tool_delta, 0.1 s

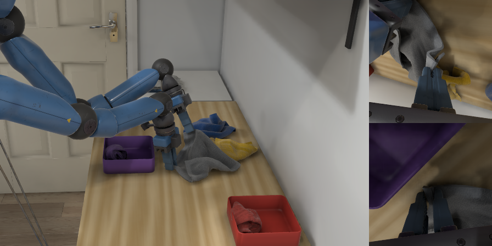R -18 793 1340, 17 99 -1, 45 -7 89, 14. L 41 702 1435, 44 85 -29, 13 26 96, 3. Base. Camera 1590, 1 43 90, 100 -3 0

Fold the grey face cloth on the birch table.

R500502500500500500496 L500500500500500500497
